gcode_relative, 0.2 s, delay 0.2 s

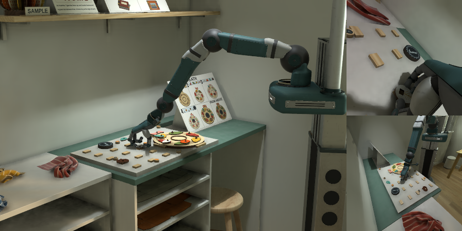R 716 -80 22, 1 7 -100, 97 -24 0, 16, tips 17 24 106, 17 67 107, 6 44 73. Base. Camera 355 1946 676, 10 -97 -24, -99 -10 0

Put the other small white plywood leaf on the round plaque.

G91 G1 X-0.1 Y0.0 Z6.9 A0.0 B0.0 C0.0 S0.8
M100 (middle) 0.0 0.0 -1.2
